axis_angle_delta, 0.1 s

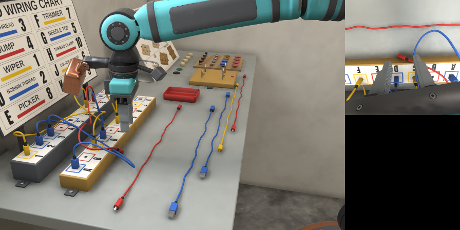R 692 163 97, 0 0 -100, -25 97 0, 38. Base. Camera 359 843 455, 28 -87 -41, -95 -31 0

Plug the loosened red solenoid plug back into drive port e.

position: 0.9 0.1 -0.5; rotation: -0.23 0.17 -0.96 1.1
base: 0.0 0.0 0.0
